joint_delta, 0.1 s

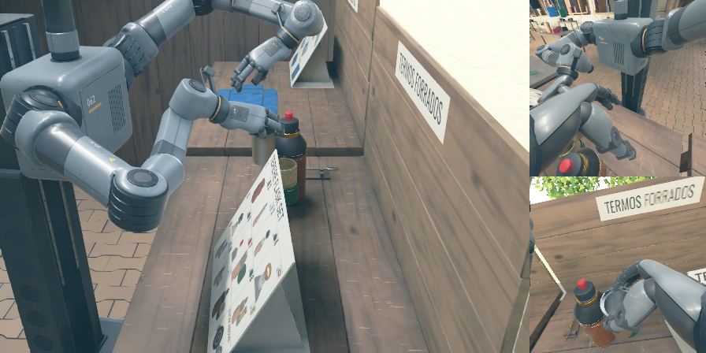R joints 64 42 -72 133 16 -76 135, 476 127 256, 20 71 -68, 97 -21 7, 59, tips 16 6 123, 26 76 125, 6 87 124, -14 42 57. L joints 117 78 -122 85 -33 112 89, 413 279 331, -40 33 -86, 53 84 7, 83, tips 17 3 124, 28 -96 125, 6 -97 125, -13 -40 66. Torso joints 585. Base. Camera 696 -1082 750, -16 88 -46, 98 17 -1

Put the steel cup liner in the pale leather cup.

R507511522436531566465485t501515500i499491499m500492499r500499501 L500501500501500499500499t500500500i500500500m500500500r500500500 B500500500
